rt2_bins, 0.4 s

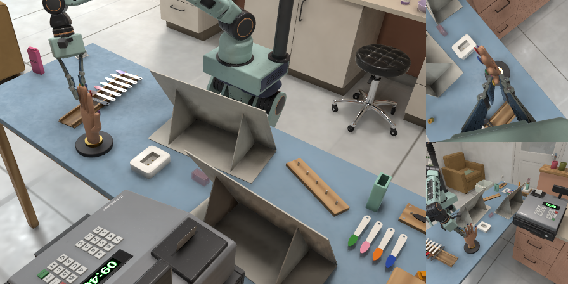R 615 -204 202, 16 35 -92, 92 -39 1, 14. Base. Camera 1279 861 998, -61 -46 -65, -62 78 2

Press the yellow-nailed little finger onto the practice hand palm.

0 128 128 123 128 128 128 243 128 128 128
